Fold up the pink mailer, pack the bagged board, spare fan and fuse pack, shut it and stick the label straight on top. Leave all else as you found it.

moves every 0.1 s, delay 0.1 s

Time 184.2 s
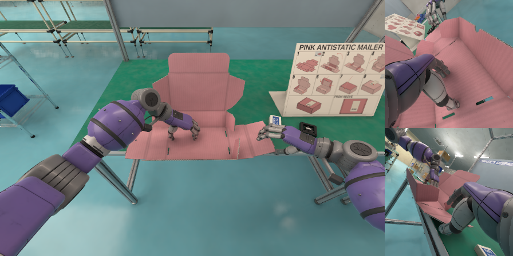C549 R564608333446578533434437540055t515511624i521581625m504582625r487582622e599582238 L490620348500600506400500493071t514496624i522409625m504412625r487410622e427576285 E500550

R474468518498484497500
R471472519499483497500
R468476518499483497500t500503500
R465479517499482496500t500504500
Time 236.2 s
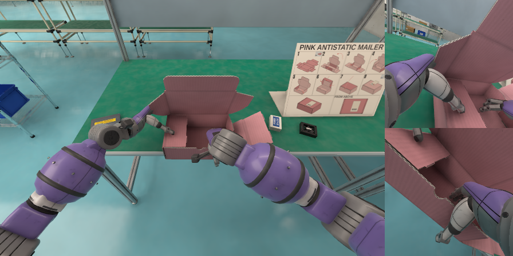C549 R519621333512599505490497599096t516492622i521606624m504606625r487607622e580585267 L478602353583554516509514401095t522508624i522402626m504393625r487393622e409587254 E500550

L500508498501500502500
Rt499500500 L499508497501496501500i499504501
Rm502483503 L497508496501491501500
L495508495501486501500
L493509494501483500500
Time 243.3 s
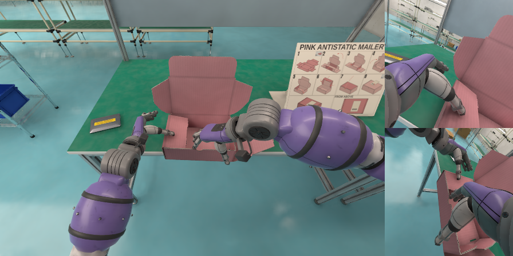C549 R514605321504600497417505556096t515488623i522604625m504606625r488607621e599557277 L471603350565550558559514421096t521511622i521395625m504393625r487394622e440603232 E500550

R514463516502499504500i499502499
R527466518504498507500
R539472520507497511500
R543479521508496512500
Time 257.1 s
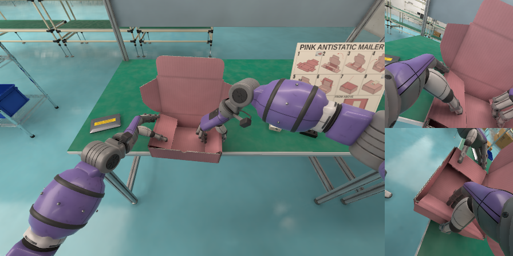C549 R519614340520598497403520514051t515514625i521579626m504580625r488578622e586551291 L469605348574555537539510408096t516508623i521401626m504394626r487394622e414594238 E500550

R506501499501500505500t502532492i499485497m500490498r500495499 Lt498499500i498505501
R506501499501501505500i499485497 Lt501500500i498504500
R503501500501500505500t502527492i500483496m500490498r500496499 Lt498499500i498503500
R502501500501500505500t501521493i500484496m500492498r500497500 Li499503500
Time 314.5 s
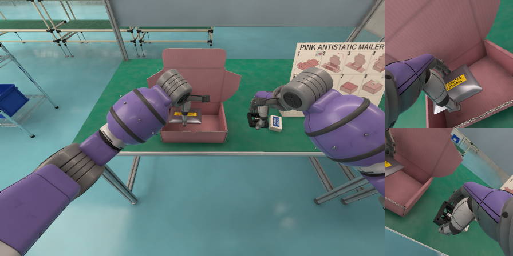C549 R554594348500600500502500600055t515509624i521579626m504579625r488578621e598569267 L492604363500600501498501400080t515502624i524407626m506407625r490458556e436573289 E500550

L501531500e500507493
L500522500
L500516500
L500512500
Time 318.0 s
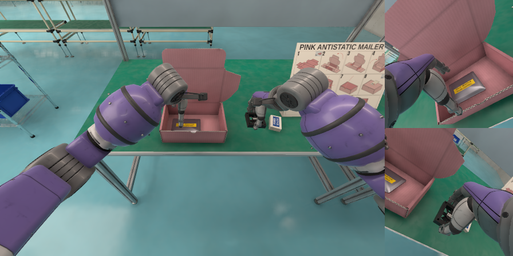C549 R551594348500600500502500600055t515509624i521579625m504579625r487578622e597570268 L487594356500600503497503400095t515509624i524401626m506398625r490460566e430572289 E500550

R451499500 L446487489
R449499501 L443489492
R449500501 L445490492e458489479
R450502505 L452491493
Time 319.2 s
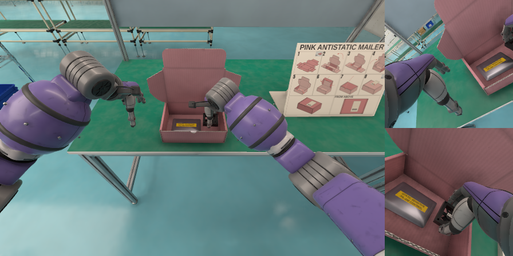C549 R516611364500600500502500600055t515509624i521579625m504579625r487578622e566576285 L453585349500600502497502400095t515509624i524401626m506398625r490460566e402567275 E500550

R501521499
R501513500t500522497i500487498r501497499
R501510499
R500506500
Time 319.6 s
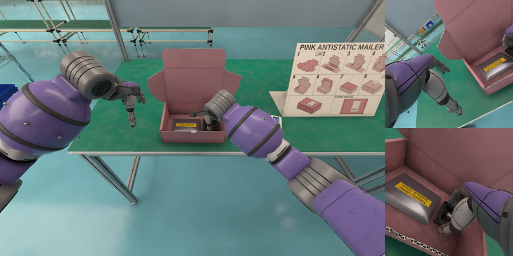C549 R516619364500600500502500600055t515509624i521579625m504579625r487578621e566579282 L453585349500600502497502400095t515509624i524401626m506398625r490460566e402567275 E500550

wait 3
Rt500511499i500494499m500497499r500499500
Rt501500500i500500501m500499500r500499500
Rt500499500i500501500m500501500r500501500
Rt500499500i500502500m500502500r500502500
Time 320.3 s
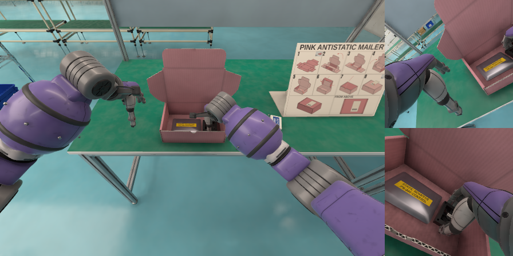C549 R516620364500600500502500600056t515508624i521579625m504579625r487578621e565579282 L453585349500600502497502400095t515509624i524401626m506398625r490460566e402567275 E500550

Rt500499500i500503500m500503500r500503500
Rt500498500i500503500m500503500r500504500
Rt500494500i500510500m500508500r500509500
Rt500497500i500511499
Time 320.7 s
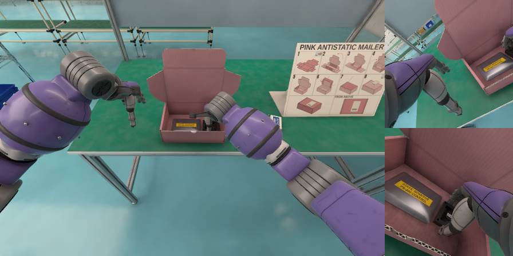C549 R516620364500600500502500600061t515506624i521581626m504582625r487581621e565579282 L453585349500600502497502400095t515509624i524401626m506398625r490460566e402567275 E500550

Rt499500500i500510499r500506500
Rt500502500i500503500
Ri500498500m499502500
Rt500501500
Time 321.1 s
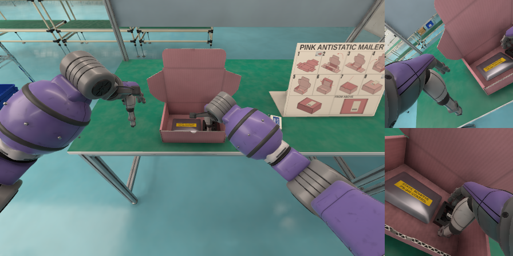C549 R516620364500600500502500600072t515503624i521593625m504588625r487589621e565579282 L453585349500600502497502400095t515509624i524401626m506398625r490460566e402567275 E500550

hold
hold
R500492500t500498500i500501500m500503501r500502500 L495497502501497495500
R500481500i500502500m500504501r500503500 L490494504503495490500
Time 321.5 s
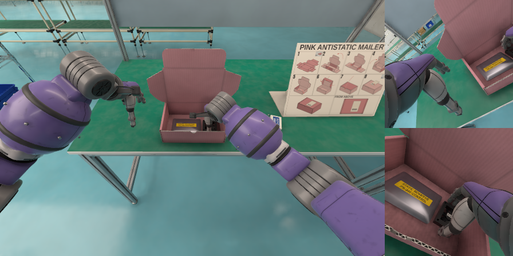C549 R516620364500600500502500600070t515504624i521590625m504589625r487590621e565579282 L453585349500600502498502400095t515509624i524401626m506398625r490460566e402567275 E500550

R500461499t500498500 L486492505504494486500
R501447495m500500499e507484512 L486491506504494485500
R503443483500499500500e514484509 L484491507504492484500
R510449473500495499500 L483490507504492483500
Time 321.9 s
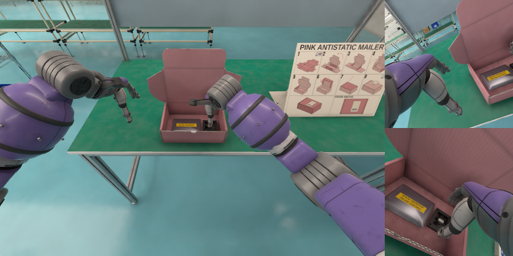C549 R516603362500600501502499600075t515502624i521592625m504592625r487592621e567576285 L448582352519598508507506400095t515509624i524401626m506398625r490460566e399568270 E500550

R529468479501486497500 L482490506504492482500
R550484494502476495500 L483490507505492482500
R561497505503471494500 L485492507504492483500
R562500509503470495500 L487492506504493485500
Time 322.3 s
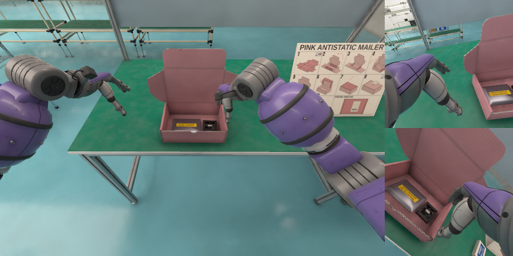C549 R530592356504600504478497598074t515502624i521592625m504592625r487592621e581571282 L442578355542589517521509403095t515509624i524401626m506398625r490460566e395569264 E500550

R563501510504470495500 L488493505503494487500
R563501510504470495500 L490495504503495489500
R563501510504470494500 L494497503502497494500
R564501511504470494500
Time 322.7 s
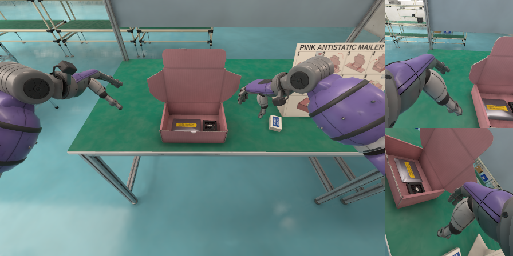C549 R556592360509599512439496579074t515502624i521592625m504592625r487592621e599563273 L438574357555580524530508405095t515509624i524401626m506398625r490460566e394571259 E500550

R563500511504470494500 L500500500500499500500
R561501510504471495500
R553501508504474495500
R541501506503479496500
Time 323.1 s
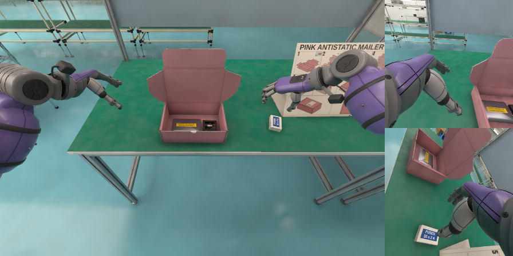C549 R581592364509597521412498548074t515502624i521592625m504592625r487592621e603556273 L438574357555579525531508405095t515509624i524401626m506398625r490460566e394572259 E500550

R523501504502488497500
hold
hold
hold
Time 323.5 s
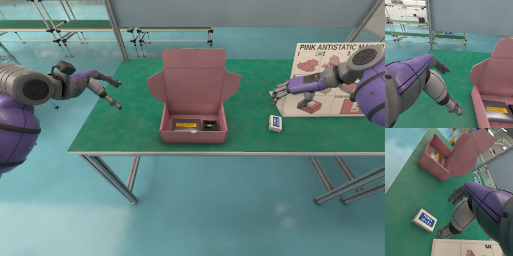C549 R589593366508597525406499534074t515502624i521592625m504592625r487592621e601553277 L438574357555580525531508405095t515509624i524401626m506398625r490460566e394572258 E500550

R500511500
R501524500500499500500
R501534500
R500537500500499500500
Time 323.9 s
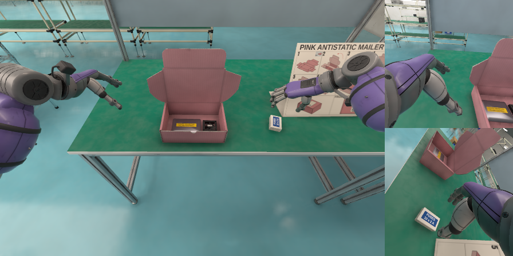C549 R589599366508597525406499534074t515502624i521592625m504592625r487592621e601554277 L438574357555580525531508405095t515509624i524401626m506398625r490460566e394572259 E500550

R500535499500499499500
R500530499
R500526500
R500523500500500500500
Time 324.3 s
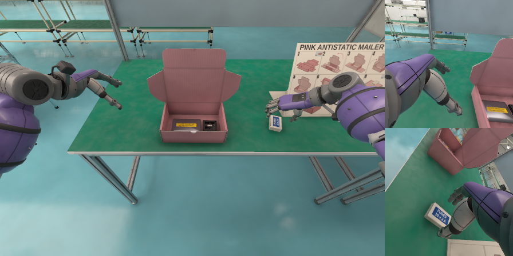C549 R589612366509597525405500533074t515502624i521592625m504592625r487592621e597559278 L438574357555580525531508405095t515509624i524401626m506398625r490460566e394572259 E500550

R500520500
R500515500
R500509500
hold
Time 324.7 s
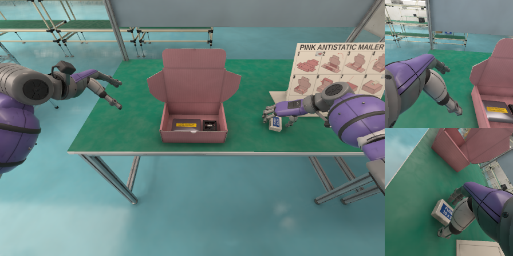C549 R589620366508597525405500532074t515502624i521592625m504592625r487592621e594561279 L438574357555580525531508405095t515509624i524401626m506398625r490460566e394572259 E500550

R500500500
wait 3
Rt500506500i500493500m500495500r500494500
hold
Rt500506500i500493500m500495500r500494500
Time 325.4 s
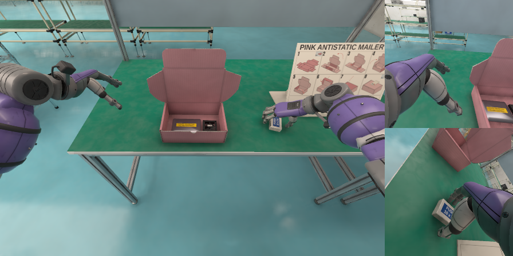C549 R589620366508597525405500533072t515503624i521590625m504591625r487591621e594562279 L438574357555580525531508405095t515509624i524401626m506398625r490460566e394572258 E500550

Rt500505500i500494500m500495500r500494500
Rt500505500i500494500m500495500r500495500
Rt500505500i500494500m500495500r500495500
Rt500504500i500495500m500495500r500495500
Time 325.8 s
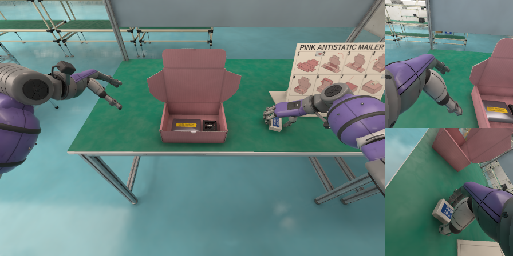C549 R589620366508597525405500533057t515511624i521581625m504584625r487583621e594562279 L438574357555580525531508405095t515509624i524401626m506398625r490460566e394572258 E500550

Rt500504500i500495500m500495500r500495500
Rt500504500i500496500m500496500r500495500
Rt500504500i500496500m500496500r500495500
Rt500504500i500496500m500496500r500495500
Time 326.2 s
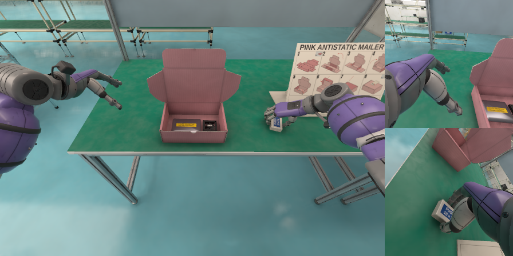C549 R589620366508597525405500533046t515515624i521575625m504578625r487577621e594562279 L438574357555580525531508405095t515509624i524401626m506398625r490460566e394572259 E500550

Rt500499500i500501500m500496500r500495500
Rm500496500r500496500
Rm500496500r500501500
Rm500496500
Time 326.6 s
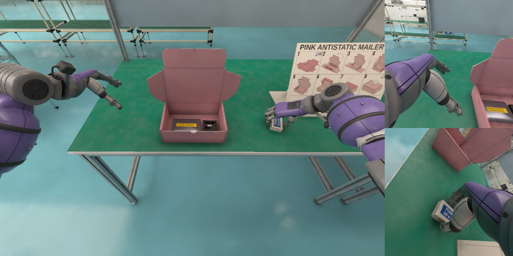C549 R589620366508597525405500533044t515515624i521575625m504573625r487572621e594562279 L438574357555580525531508405095t515509624i524401626m506398625r490460566e394572259 E500550

Rt500505500i500499500m501500500r501500500
Rt500511499i500495500m500499500r500499500
Rt501517498i499492499m500497499r500498500
Ri499493499m500495499r500498500
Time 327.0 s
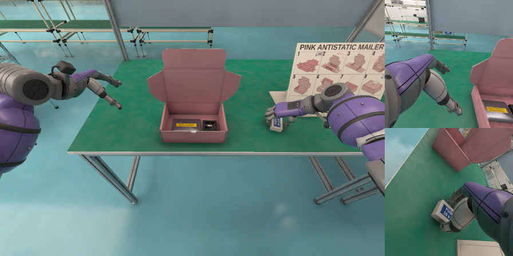C549 R589620366508597525405500533041t516517624i521573625m504573625r488573621e594562279 L438574357555580525531508405095t515509624i524401626m506398625r490460566e394572259 E500550

Rt500516497i500491498m500492498
Rr500497499
Rt500516497
Rm501493498
R500496500
R500490500
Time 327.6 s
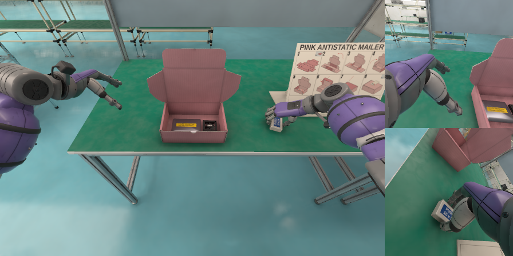C549 R589620366508597525405500533040t516517624i521573625m504572625r487571621e594562279 L438574357555580525531508405095t515509624i524401626m506398625r490460566e394572259 E500550

R496478498
R489466494e518493487
R478456488500501500500
R469453485500503501500
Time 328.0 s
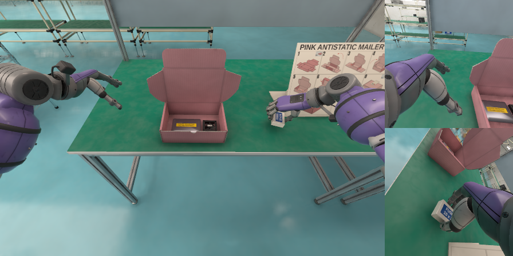C549 R586609364509596525406500533040t516517624i521573625m504572625r487571621e598560276 L438574357555580525531508405095t515509624i524401626m506398625r490460566e394572258 E500550

R457459485500509501500
R447472487499516501500
R438486489499521501500
R435492491500524501500
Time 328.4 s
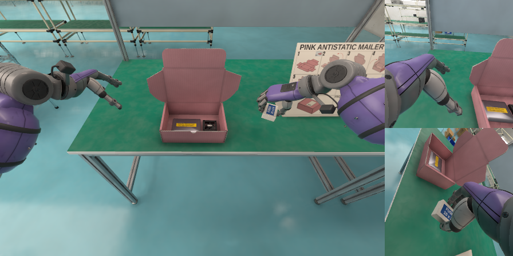C549 R568595358513597523412501548040t516517624i521573625m504572625r487571621e604558269 L438574357555580525531508405095t515509624i524401626m506398625r490460566e394572259 E500550

R433495492500526501500
R435496493500526501500
R434496493500526501500
R434496493500527501500
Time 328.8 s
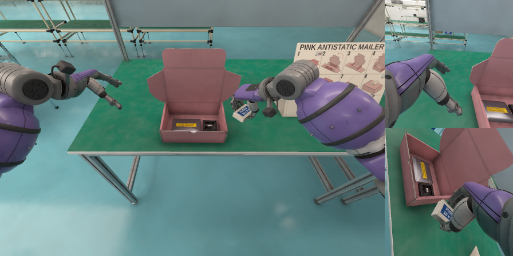C549 R541593355520597517435500576040t516517624i521573625m504572625r487571621e597564274 L438574357555580525531508405095t515509624i524401626m506398625r490460566e394572259 E500550

R434496493500527500500
R434497493500527500500
R435497493500526500500
R435497493500526500500t499517497i499492499r501499500
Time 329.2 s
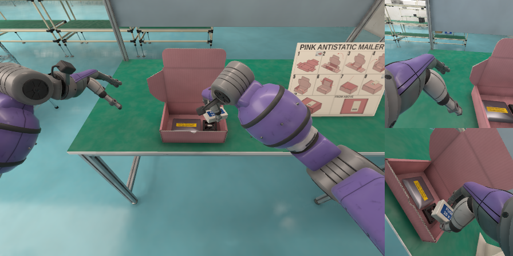C549 R515592352524597508467500595040t516517624i521573625m504572625r487571621e574571286 L438574357555580525531508405095t515509624i524401626m506398625r490460566e394572259 E500550

R441497494500524499500
R449497494500520499500
R467499496500513499500
R484499498500506500500
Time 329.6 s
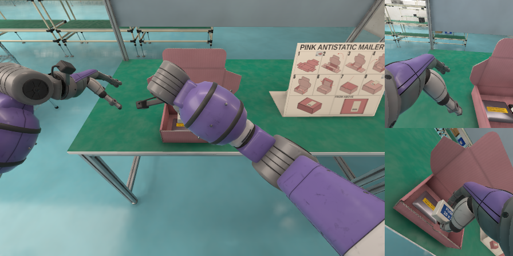C549 R492590349526597500498500600040t515517624i521572625m504572625r488571621e546571293 L438574357555580525531508405095t515509624i524401626m506398625r490460566e394572259 E500550

R497500499500502500500
R501500500
hold
R500503507
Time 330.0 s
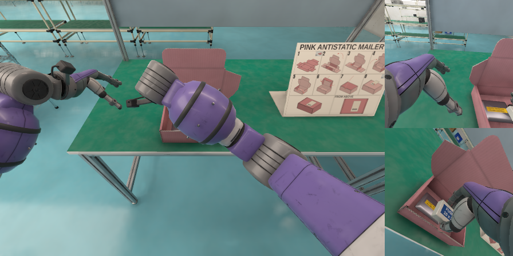C549 R490590349526597499502500600040t515517624i521572625m504572625r488571621e540570293 L438574357555580525531508405095t515509624i524401626m506398625r490460566e394572259 E500550

R501507519e499493504
R501512530e496490506
R501518536e494488507
R500527530e496490506
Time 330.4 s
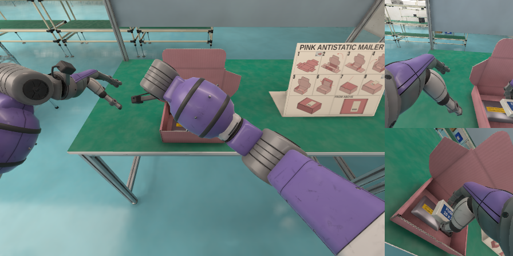C549 R490594358526597499502501600040t515517624i521572625m504572625r488571621e540567294 L438574357555580525531508405095t515509624i524401626m506398625r490460566e394572258 E500550

R501536518e499499501
R501539506e500508495
R501535501
R500526500
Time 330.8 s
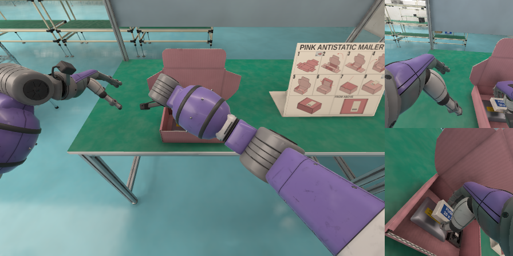C549 R491608364526597499502501600040t515517624i521572625m504572625r488571621e538567295 L438574357555580525531508405095t515509624i524401626m506398625r490460566e394572258 E500550

R500519500
R499514500
R500510500e500500500
R500507499t500517497m500492497r500500501e501499502
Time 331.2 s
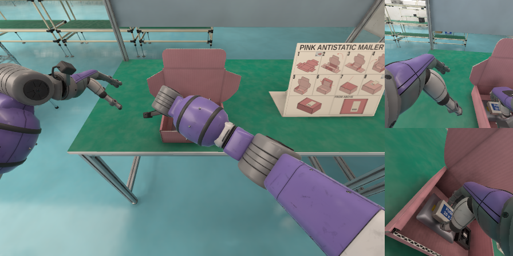C549 R491616364526597499501500600040t515517624i521572625m504572625r488571621e537569293 L438575358555580525531508405095t515509624i524401626m506398625r490460566e394572259 E500550

Re502499502
R500501500500501500500
Rm500493498r500497499
hold
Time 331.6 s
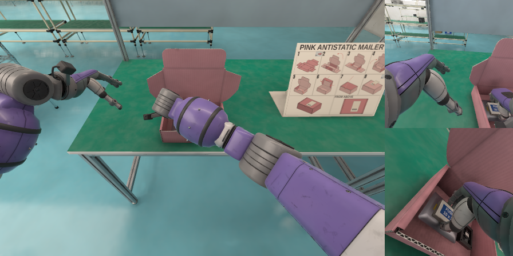C549 R491617364526597499502500600040t515517624i521572625m504572625r488572622e538569293 L438574357555580525531508405095t515509624i524401626m506398625r490460566e394572258 E500550

Rt500508499i500496499m500496499r500499500
Rt499500500i501500500m501500500r500501501
Rt500499500i500501500m500501500r500502500
Rt500499500i500502500m500502500r500502500
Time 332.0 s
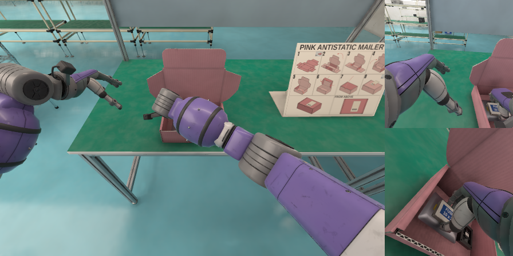C549 R491617364526597499502500600042t515515625i521573625m504573625r488573622e538569293 L438574357555580525531508405095t515509624i524401626m506398625r490460566e394572259 E500550

Rt500499500i499503500m500502500r500503500
Rt500498500i500503500m500503500r500503500
Rt500494500i500507500m500508500r500509500
Rt500496500
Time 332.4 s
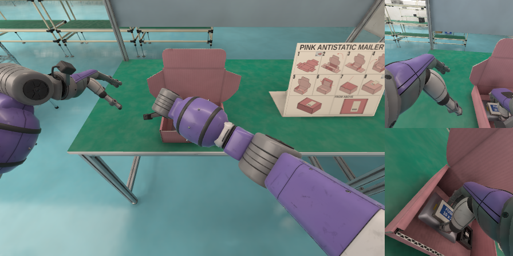C549 R491617364526597499502500600047t515514625i521576625m504576625r488576622e538569293 L438574357555580525531508405095t515509624i524401626m506398625r490460566e394572259 E500550

Rt500498500
Ri500502500
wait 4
Li500497499r500500501
Lt500501500i499495498m499499500r500502513
Lt500502499i498494498m498497500r499489539
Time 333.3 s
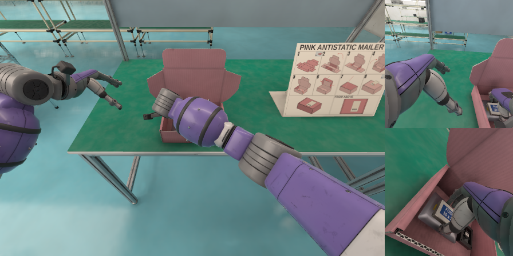C549 R491617364526597499502500600057t515511625i521582625m504582625r488583622e538569293 L438574357555580525531508405095t515509624i524401626m506398625r490460566e394572258 E500550

Lt501503499i498494498m498496500r498453553
Lr498436540
Lr499452516
Lr500474500
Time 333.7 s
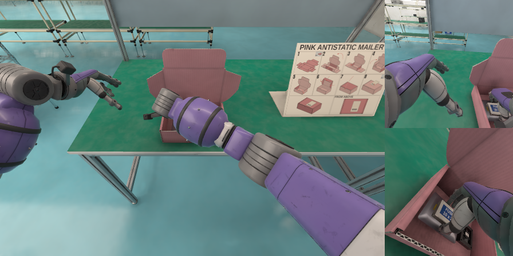C549 R491617364526597499502500600057t515511625i521582625m504582625r488583622e538569293 L438574357555580525531508405096t515512623i521396625m504394625r488421622e394572259 E500550

Lr500489498
hold
hold
hold
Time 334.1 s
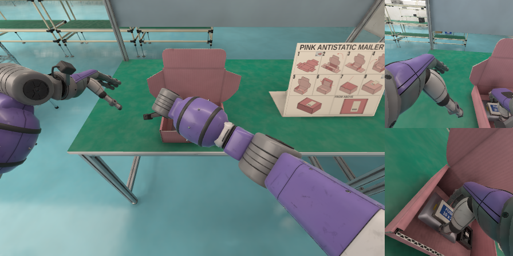C549 R491617364526597499502500600057t515511625i521582625m504582625r488583622e538569293 L438574357555580525531508405096t515512623i521396625m504394625r488393622e394572259 E500550

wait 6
R500492500 L501499503500500498500t500490502i500504501m500505501r500504500
R500482500 L502498505501499496500t500484502i500510501m500511501r500510500
R500466500 L503497507501498495500t499483501i500510500m500512500r500511500
R501454497 L503497507501497495500t499488500i500507499m500511499r500511500
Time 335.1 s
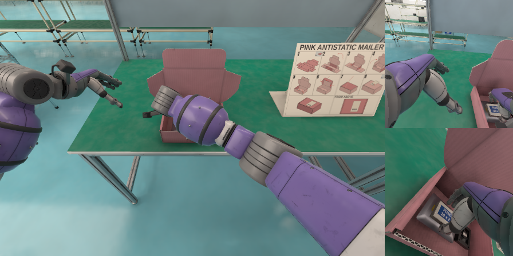C549 R491614364526597500502500600056t515511625i521582625m504582625r488583622e538568294 L438574358557578526531508405089t516504624i521401626m504399626r488398622e395572259 E500550

R500447488 L504496508501497495500t500489500i500508499m500511500r500511500
R504451478500500502500e514491506 L504496508502497494500t500487500i500511500m500512500r500511500
R519460473501502508500e534503500 L503496509502497494500t500486500i500512500m500512500r500511500
R539473475502504515500e555511492 L503497509502497494500i500512500m500512500r500512500
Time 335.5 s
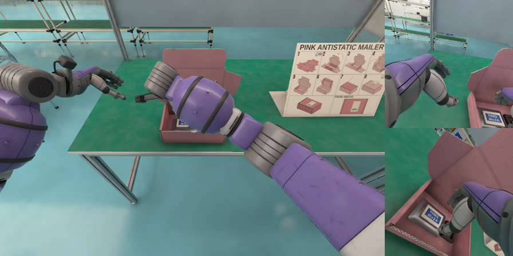C549 R491594360525597500502499600056t515511625i521582625m504582625r488583622e542564297 L440572362562573529536507407058t515487625i521414625m504414626r488413622e397574261 E500550

R555485482503505521500e568518480 L504497509501497494500t500498500i500511500m500511500r500512500
R562489489504506525500e572519469 L505496508501497494500t500499500i500505500m500505500r500505500
R564494491503507526500 L504497508501497494500t500498500i500502500r500504500
R564494491504506526500 L503497508502497494500t501486497i500507498m500503499
